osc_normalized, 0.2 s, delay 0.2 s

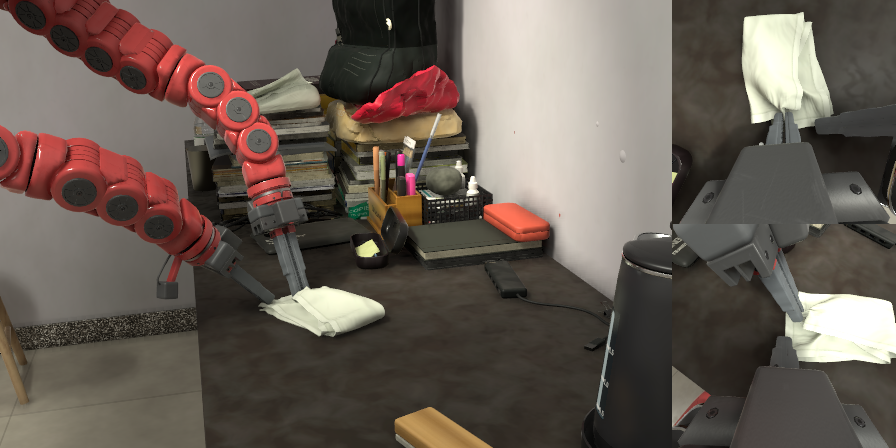R 504 -79 16, 61 32 -73, 47 -88 0, 0. L 561 -66 17, 18 -42 -89, -92 -39 0, 3. Camera 415 -1273 474, 16 95 -28, 98 -18 -5

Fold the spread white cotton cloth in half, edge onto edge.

[-0.008, 0.001, 0.000, 0.000, 0.000, 0.000, 1.00, 0.000, 0.000, 0.000, 0.000, 0.000, 0.000, 0.95]
